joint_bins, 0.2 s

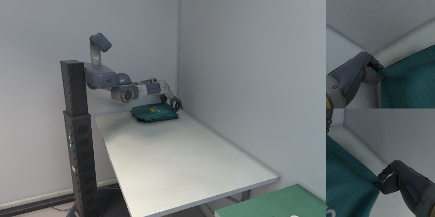R joints -7 87 -110 34 70 -54 64, 711 13 880, 2 0 -100, 99 -14 2, 3, tips 19 33 124, 21 51 126, 5 50 125, -12 47 122, -28 88 110. L joints 0 72 30 22 -15 -55 -22, 772 229 879, 2 -1 -100, -99 14 -2, 3, tips 9 -34 124, 22 -50 125, 1 -53 127, -13 -47 122, -28 -49 109. Torso joints 551. Base. Camera -555 -1341 1524, 61 73 -32, 77 -64 1

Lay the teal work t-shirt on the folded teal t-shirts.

124 124 130 116 130 131 120 0 128 128 128 128 128 128 128 128 128 128 128 128 128 128 128 134 138 126 103 125 141 133 0 128 128 128 128 128 128 128 128 128 128 128 128 128 128 128 128 128 128 128
